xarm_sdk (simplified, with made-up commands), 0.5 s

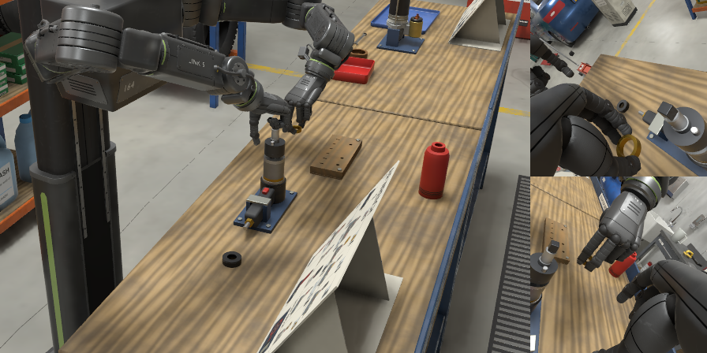R 436 -2 251, 3 17 -98, 46 87 17, 38, tips 12 5 104, 13 73 106, 6 36 62, -8 34 55, -18 33 50. L 430 126 215, 1 0 -100, 24 97 0, 20, tips 13 -22 104, 20 -54 106, 6 -54 106, -8 -35 50, -18 -34 46. Base. Camera 1070 -1224 920, -41 77 -49, 87 48 4
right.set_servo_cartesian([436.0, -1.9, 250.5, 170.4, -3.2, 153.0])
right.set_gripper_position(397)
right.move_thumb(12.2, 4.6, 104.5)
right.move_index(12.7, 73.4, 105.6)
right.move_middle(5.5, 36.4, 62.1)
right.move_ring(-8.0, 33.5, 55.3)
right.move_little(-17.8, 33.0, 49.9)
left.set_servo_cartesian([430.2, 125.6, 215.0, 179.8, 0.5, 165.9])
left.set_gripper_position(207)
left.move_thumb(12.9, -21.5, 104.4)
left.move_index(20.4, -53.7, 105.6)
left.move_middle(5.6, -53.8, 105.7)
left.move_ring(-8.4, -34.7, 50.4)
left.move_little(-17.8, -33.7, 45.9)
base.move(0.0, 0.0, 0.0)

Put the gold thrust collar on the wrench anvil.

right.set_servo_cartesian([436.0, -2.1, 250.6, 170.5, -3.1, 153.0])
right.set_gripper_position(400)
right.move_thumb(12.2, 4.7, 104.5)
right.move_index(12.8, 73.8, 105.5)
right.move_middle(5.5, 36.4, 62.2)
right.move_ring(-8.1, 33.6, 54.8)
right.move_little(-17.4, 33.3, 49.3)
left.set_servo_cartesian([377.5, 131.8, 227.2, 180.1, -0.2, 150.0])
left.set_gripper_position(54)
left.move_thumb(13.5, -28.1, 103.0)
left.move_index(19.8, -50.3, 104.7)
left.move_middle(5.3, -51.0, 104.5)
left.move_ring(-8.4, -34.8, 50.1)
left.move_little(-17.4, -33.7, 46.0)
base.move(0.1, 0.1, 0.0)
